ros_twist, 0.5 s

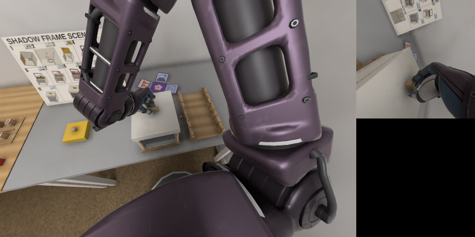R 378 -49 164, -10 -47 -88, 98 -22 1, 9, tips 13 28 104, 19 49 106, 5 50 105, -8 36 47, -18 35 42. Base. Camera 113 -30 502, 48 -22 -85, -42 -91 0

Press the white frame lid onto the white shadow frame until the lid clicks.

twist: {linear: {x: 0.001, y: 0.001, z: -0.004}, angular: {x: 0.02, y: -0.06, z: 0.00}}
gripper: {position: 0.000}
thumb: {thumb_x: 0.000, thumb_y: 0.000, thumb_z: 0.000}
index: {index_x: 0.000, index_y: 0.000, index_z: 0.000}
middle: {middle_x: 0.000, middle_y: 0.000, middle_z: 0.000}
ring: {ring_x: 0.000, ring_y: 0.000, ring_z: 0.000}
little: {little_x: 0.000, little_y: 0.000, little_z: 0.000}
cmd_vel: {linear: {x: 0.000, y: 0.000}, angular: {z: 0.000}}
